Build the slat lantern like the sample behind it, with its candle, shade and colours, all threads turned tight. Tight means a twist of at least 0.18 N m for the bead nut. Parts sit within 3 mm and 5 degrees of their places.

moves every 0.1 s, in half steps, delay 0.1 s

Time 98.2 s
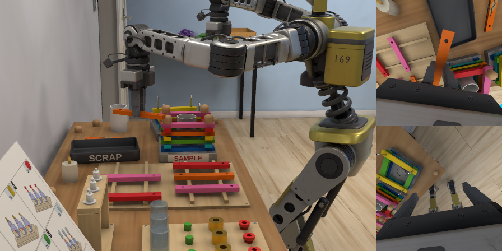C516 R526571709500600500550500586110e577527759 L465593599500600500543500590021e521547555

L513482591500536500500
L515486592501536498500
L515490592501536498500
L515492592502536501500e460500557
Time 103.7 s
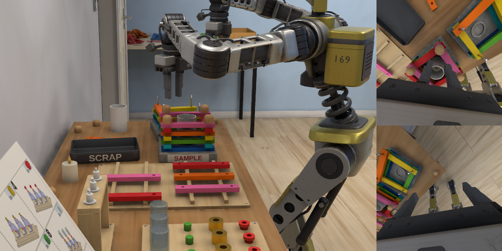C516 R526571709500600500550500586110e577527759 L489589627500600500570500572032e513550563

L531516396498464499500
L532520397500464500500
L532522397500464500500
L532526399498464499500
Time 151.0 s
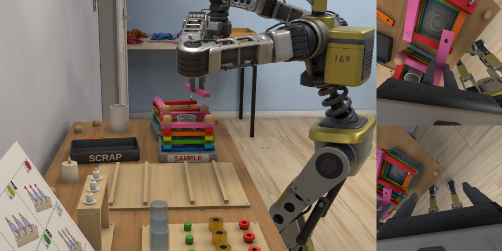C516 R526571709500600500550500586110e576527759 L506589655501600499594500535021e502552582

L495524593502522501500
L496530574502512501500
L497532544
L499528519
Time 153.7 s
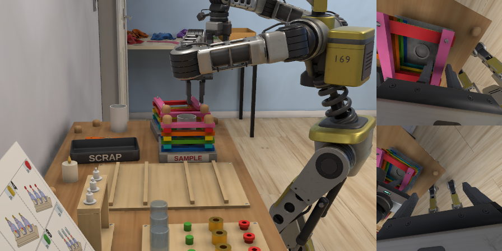C516 R526571709500600500550500586110e577527759 L505604674500600499598500521032e498558603

hold
L500492500
L500478500
L500468500
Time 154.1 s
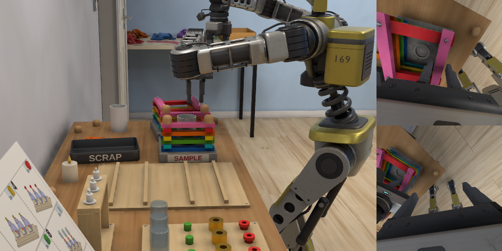C516 R526571709500600500550500586110e577527759 L505603674500600500598500521032e498558603

L500468500
L502476501
hold
L500498500
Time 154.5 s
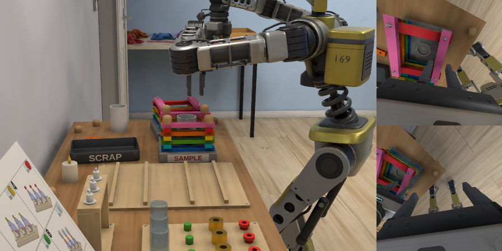C516 R526571709500600500550500586110e577527759 L506597674500600500598500521032e497555604

hold
hold
B500500498
B500500493
B500500484
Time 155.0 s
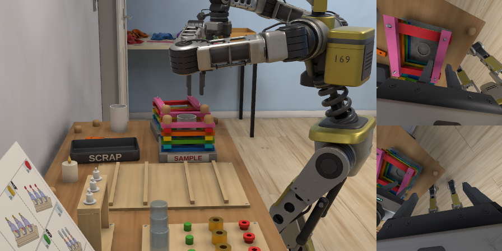C516 R526571709500600500551500586110e577527759 L506597675500600500598500520032e497555605

B500500475
L501500503 B500500467
B500500460
R502500501 B500500453
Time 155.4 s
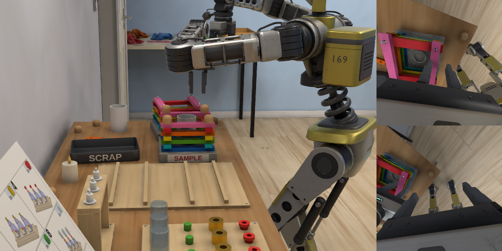C516 R531571716500600500558500582110e584527761 L508597683500600500599500512032e494555612

B500500446
B500500440
B500500434
R501500503 L501500503 B500500429
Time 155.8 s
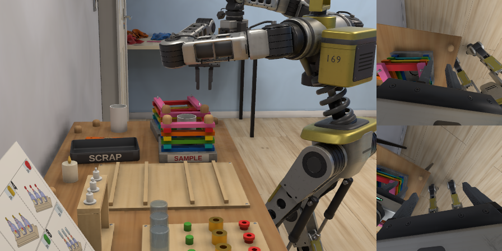C516 R544571728500600500571500571110e602527764 L515597700500600499600500495032e489555631

B500500425
B500500423
B500500421
B500500419
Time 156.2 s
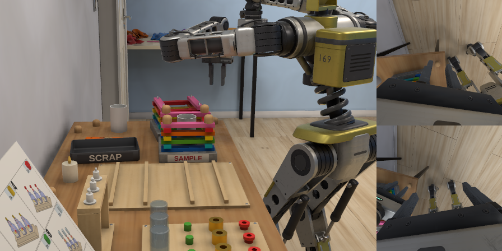C516 R563571742500600500585500553110e628527763 L529597721500600499596500472032e488555659

B500500418
B500500418
B500500420
B500500422
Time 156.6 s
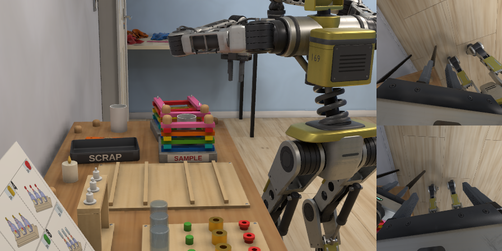C516 R587571750500600500595500530110e655527754 L548597739500600499586500449032e493555689

B500500425
B500500429
B500500434
R498500499 L498500499 B500500439
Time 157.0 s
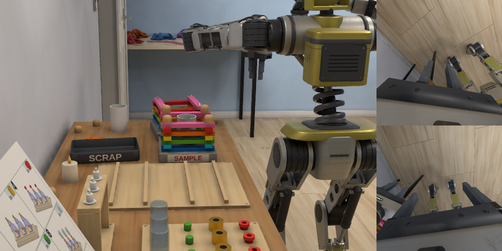C516 R612571753500600500600500505110e681527738 L572597751500600499571500430032e508555720

B500500445
B500500451
B500500458
B500500466
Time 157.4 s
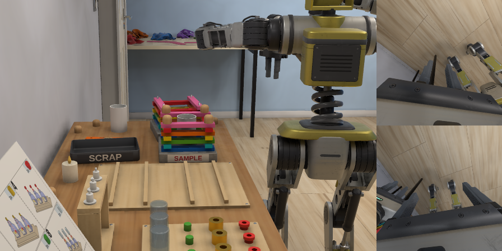C516 R626571751500600500600500492110e691527728 L586597755500600500561500421032e517555732

B500500474
L498500499 B500500482
R497500501 B500500491
B497500498
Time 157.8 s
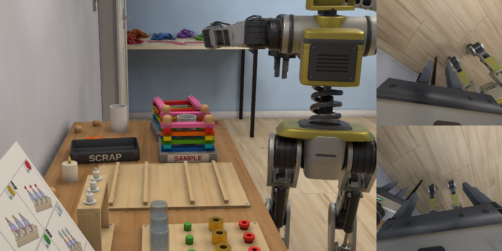C516 R633571750500600500599500484110e698527721 L593597757499600500555500416032e524555739

B488500500
B475500500
B462500500
L499498497 B451500500
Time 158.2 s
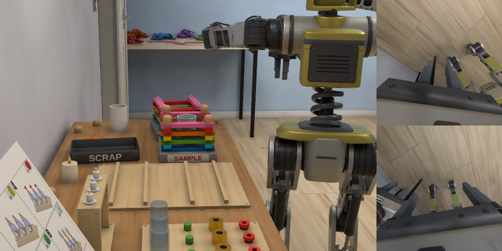C516 R631571743500600500599500484110e697527716 L592597750500600499555500416032e524555734

B444500500
B440500500
B438500500
B439500500
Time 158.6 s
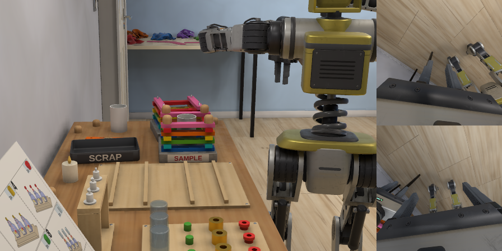C516 R627571718500600500599500484110e693527693 L588597725500600500555500416032e520555711

B444500500
B451500500
B461500500
B473500500
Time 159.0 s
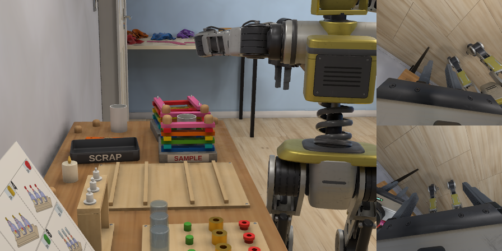C516 R623571693500600500599500484110e688527664 L584597700500600500555500416032e515555682

B486500500
B496500504
B501500515
B501500531
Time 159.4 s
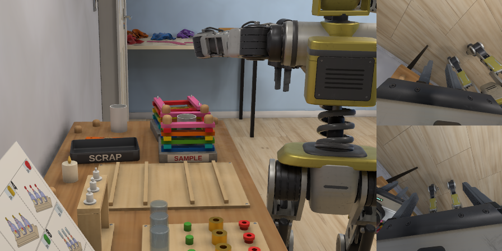C516 R621571690500600500599500486110e687527662 L582597696500600500556500417032e513555677

L498500499 B500500547
R496500499 L496500499 B500500558
B500500565
B499500568
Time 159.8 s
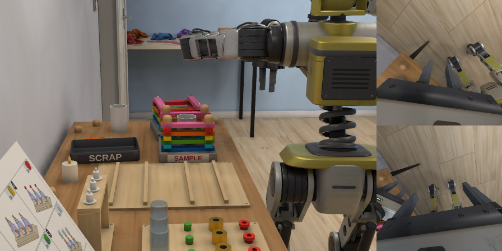C516 R607571692500600500600500500110e678527672 L567597693500600500567500426032e504555667

B499500567
B500500560
B500500550
B500500536
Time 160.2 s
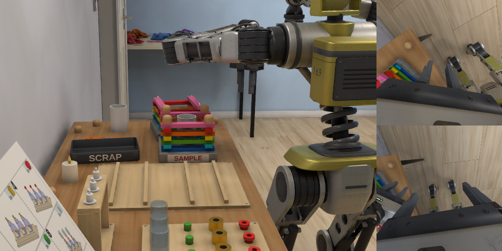C516 R587571692500600500598500519110e660527686 L548597684500600500580500440032e491555646

B500500520
L502500501
R504500501 L504500501
hold
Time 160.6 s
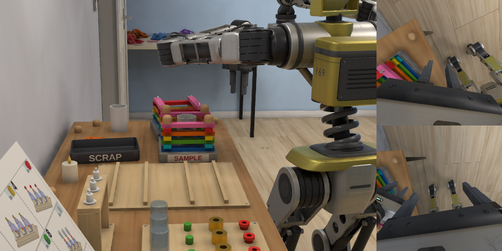C516 R582571691500600500597500524110e654527690 L543597681500600500583500445032e487555638

hold
hold
L481496482500500500528
L460494460
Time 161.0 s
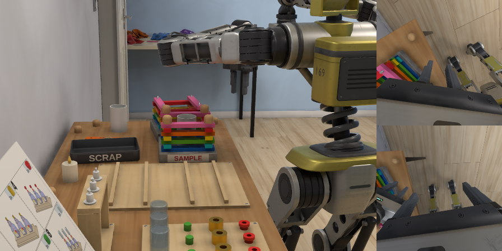C516 R583571691500600500597500524110e654527690 L543597681500600499583500444032e487555638

L439490441
L429488431
L424488427
L423490424
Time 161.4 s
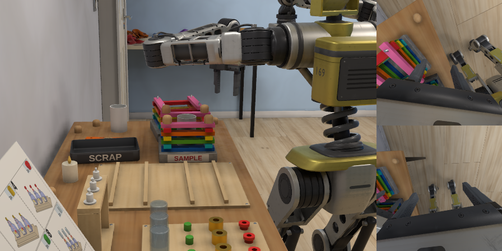C516 R583571691500600500597500524110e654527690 L527595666500600500583500445060e475553619

L423490424
L423490424500502500500
L423492424
L421492423
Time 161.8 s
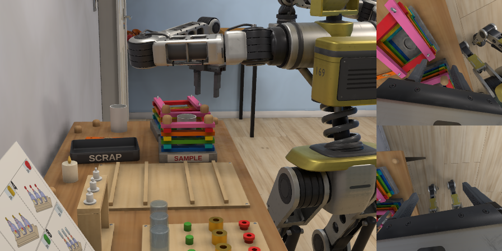C516 R583571691500600500597500524110e654527690 L512593651500600500583500444060e469550598

L420492425
L423494424
L423494424
L421494423e544476395
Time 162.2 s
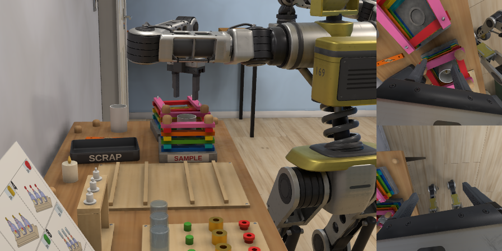C516 R583571691500600500597500524110e654527690 L493591633500600500583500444060e473540563

L421496423
L421498423500502500500
L421498423
L423498424
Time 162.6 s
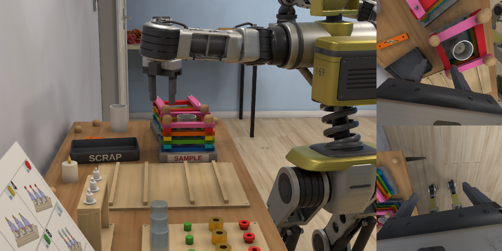C516 R583571691500600500597500524110e654527690 L478590618501600501582500443060e482537548

L423500424e541494456
L421504423e532502468
L420504425e525504475
L423506424499502502500
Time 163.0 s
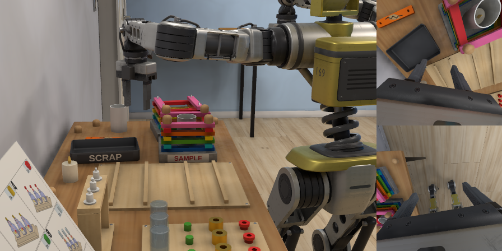C516 R583571691500600500597500524110e654528690 L460591602501600500582500443060e491535537

L423510424
L423512424
L422516426
L424520427
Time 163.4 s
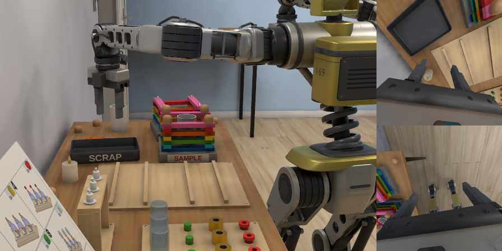C516 R583571691500600500597500524110e654527690 L443593585500600500582500443060e494535534

L425528429
L428538433
L437550441
L449558454
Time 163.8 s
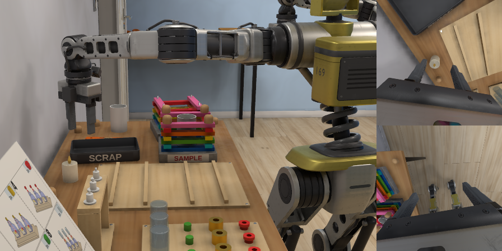C516 R583571691500600500597500524110e654527690 L426602568501600500582500443060e491538537

L469556475
L485548490e487522510
L494528498
hold
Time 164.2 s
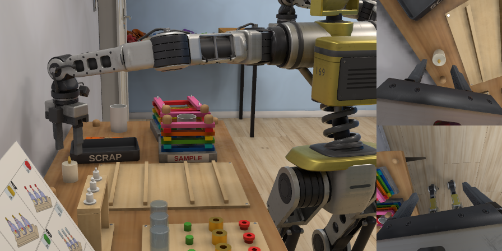C516 R583571691500600500597500524110e654527690 L421612564500600500582500443060e488542540

hold
hold
L502516501
L502534501498502499500
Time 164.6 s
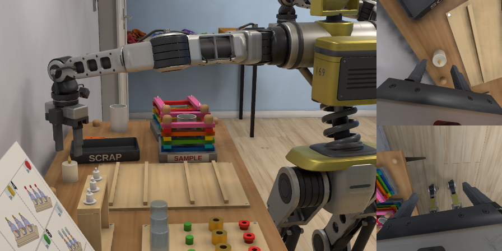C516 R583571691500600500597500524110e654527690 L422613564500600500582500443060e488542540

L500540500
L500538500
L500536500
L500530500
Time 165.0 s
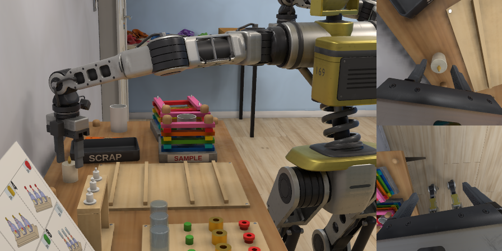C516 R583571691500600500597500524110e654527690 L422620564500600499581499442060e487544541

L500518500
hold
hold
L500500500500500500460
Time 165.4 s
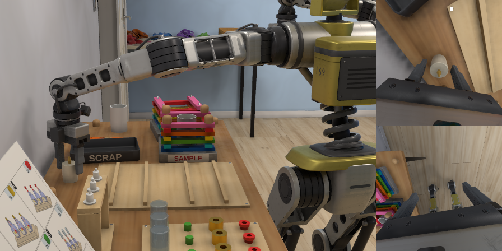C516 R583571691500600500597500524110e654527690 L422624564500600499581499442060e486545542

L500500500500500500460
L500500500500500500460
L500500500500500500490
L500500500500500500490
L500500500500500500490
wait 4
L500476500
